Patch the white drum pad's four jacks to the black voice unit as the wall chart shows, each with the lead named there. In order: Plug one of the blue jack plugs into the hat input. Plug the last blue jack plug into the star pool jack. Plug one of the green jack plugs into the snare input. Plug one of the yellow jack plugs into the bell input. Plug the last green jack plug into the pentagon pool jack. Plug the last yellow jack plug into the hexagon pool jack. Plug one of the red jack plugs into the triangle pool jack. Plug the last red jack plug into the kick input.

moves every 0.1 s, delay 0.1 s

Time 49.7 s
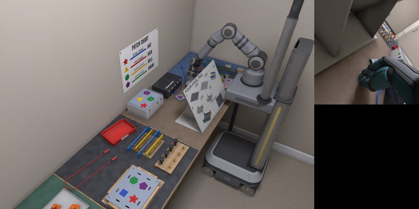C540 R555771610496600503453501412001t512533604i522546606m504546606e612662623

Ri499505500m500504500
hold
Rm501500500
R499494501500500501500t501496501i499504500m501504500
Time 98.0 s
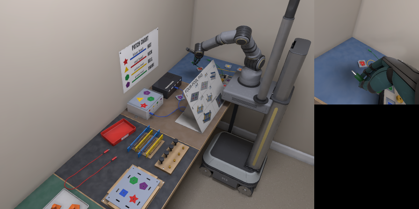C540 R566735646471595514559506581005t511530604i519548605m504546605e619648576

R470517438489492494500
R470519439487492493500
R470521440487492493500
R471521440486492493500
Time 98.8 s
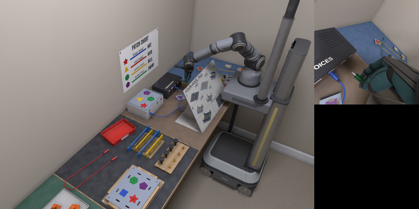C540 R548747605484598487546519587005t510530604i519547605m504547605e611656571

R487510473
R493505487
Rt504522491m501489494
hold
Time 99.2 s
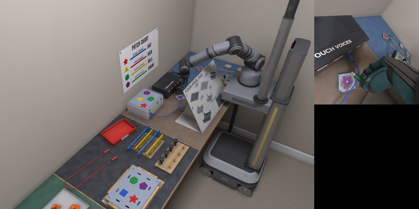C540 R543751594489597477542525587005t510530604i519547605m504547605e607661571

hold
R500499501
hold
hold
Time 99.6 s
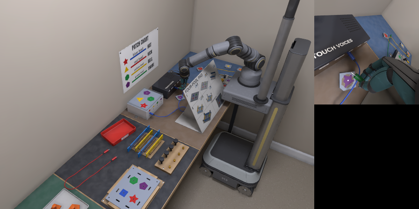C540 R542751594488597477542526587005t511530604i519547605m506547605e607661571

R501499502
hold
hold
hold
R500499501
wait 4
R500501502500501499500t504523491i499490496
R496510504499506498500
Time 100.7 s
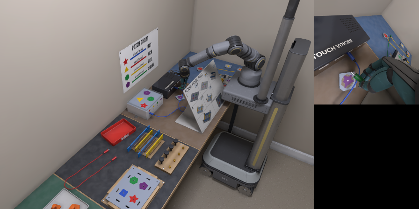C540 R542751594488597477542526587005t511530604i519547605m506547605e607661571

R491520508498512497500
R487529511498517497500
R485531512498518497500
R485524513498515497500
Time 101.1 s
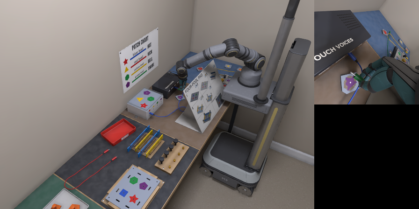C540 R540756595489597477551526582005t511530605i521547605m506547605e602666573

R486516512
R490507509499505499500t505523490
R494503505
hold
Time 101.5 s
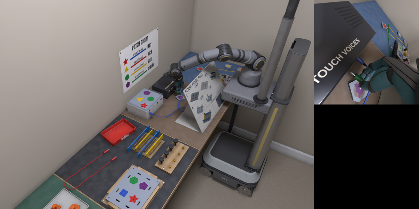C540 R536762599489597477562525574005t512530605i521547605m506547605e596675577

hold
R500499501500500501500
hold
hold
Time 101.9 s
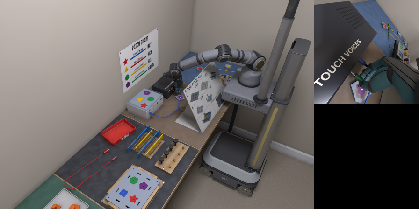C540 R535763599488597477563525573005t512530605i521547605m506547605e595676577

hold
R500500502
R499500502500499501500
R498500503
R497500503
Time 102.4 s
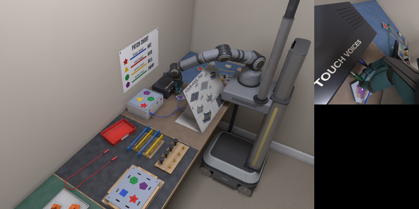C540 R535763599488597477563526574005t512530605i521547605m506547605e596676577

R497500504
R497500503
R497499503
R497499503t505522490i497489495
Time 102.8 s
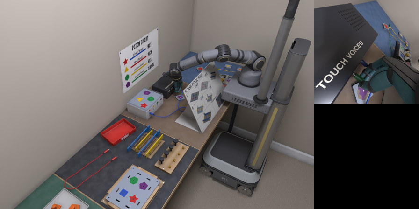C540 R534763600487596477562526574005t512530605i521547605m506547605e595677578

hold
hold
hold
R497499503
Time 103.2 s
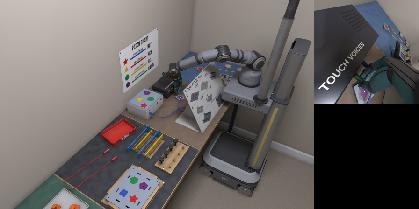C540 R533763601487596477562526574005t512529604i520547605m506547605e595677578

R495499504
R494499505
R493499506
R492499507
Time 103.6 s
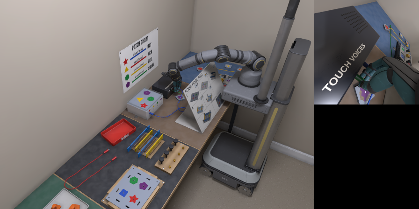C540 R532763601487596477562526574005t512530604i520547605m506547605e594678579

R492498507
R491498507501500501500
R491498507t507523491m499488493
hold
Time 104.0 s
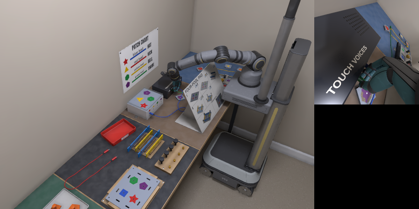C540 R531762602488597477562526574005t511530604i520547605m506547605e593680580

Rt504523490i498491496m498490494
hold
hold
hold
